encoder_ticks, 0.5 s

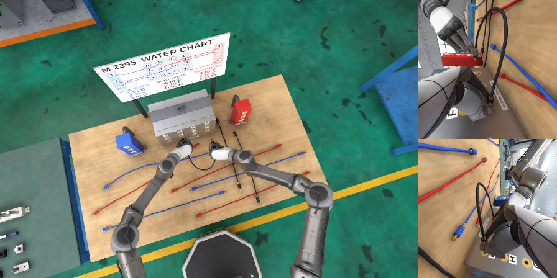R joints 65 55 -91 88 8 -4 13, 772 -167 76, 75 0 -66, 1 100 0, 2, tips 17 38 134, 17 64 137, 7 49 67, -11 47 60. L joints 75 28 -101 59 0 1 35, 842 -16 61, 74 -2 -67, 2 100 0, 3, tips 16 -38 134, 17 -65 136, 7 -49 68, -11 -47 60. Torso joints 734. Base. Camera 509 -47 1350, 23 -8 -97, -30 -95 1
2783,2674,1009,3050,2139,2007,2201,2,17,38,134,17,64,137,7,49,67,-11,47,60,2899,2363,904,2714,2042,2063,2443,3,16,-38,134,17,-65,136,7,-49,68,-11,-47,60,734,0,0,2048

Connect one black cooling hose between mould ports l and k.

2786,2663,1010,3055,2138,1991,2204,0,24,61,125,21,41,127,7,49,67,-11,46,60,2912,2384,898,2753,2041,2045,2453,12,15,-31,133,16,-72,136,7,-50,70,-11,-45,62,734,0,0,2048
